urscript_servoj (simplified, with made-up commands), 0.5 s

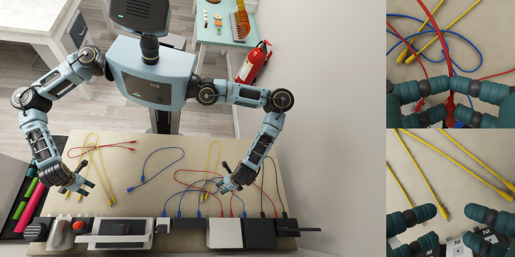R joints 69 43 -81 91 74 -84 -30, 503 -200 101, 0 0 -100, 22 98 0, 26, tips 19 -21 109, 19 21 109, -19 21 109, -19 -21 109. L joints 32 102 -55 116 89 -65 -29, 341 451 122, 1 0 -100, -68 73 0, 0, tips 19 5 108, 19 -7 108, -19 -11 108, -19 11 108. Torso joints 796. Base. Camera 549 212 984, -47 1 -88, -22 97 13
right: servoj([1.2014, 0.7556, -1.4162, 1.5886, 1.2984, -1.4720, -0.5236])
right: rq_move(195)
right: set_thumb([0.019, -0.021, 0.109])
right: set_index([0.019, 0.021, 0.109])
right: set_middle([-0.019, 0.021, 0.109])
right: set_ring([-0.019, -0.021, 0.109])
left: servoj([0.5538, 1.7780, -0.9599, 2.0299, 1.5559, -1.1315, -0.5059])
left: rq_move(255)
left: set_thumb([0.019, 0.005, 0.108])
left: set_index([0.019, -0.007, 0.108])
left: set_middle([-0.019, -0.011, 0.108])
left: set_ring([-0.019, 0.011, 0.108])
set_torso([0.796])
set_base([0.000, 0.000, 0.0000])

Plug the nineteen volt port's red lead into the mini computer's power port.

right: rq_move(194)
right: set_index([0.019, 0.022, 0.108])
left: servoj([0.5249, 1.5830, -0.9899, 1.4115, 1.6619, -1.0937, -1.4772])
left: rq_move(254)
left: set_thumb([0.019, -0.002, 0.103])
left: set_index([0.019, 0.003, 0.100])
left: set_middle([-0.019, -0.001, 0.101])
left: set_ring([-0.019, 0.000, 0.101])
set_base([0.000, 0.000, -0.0003])
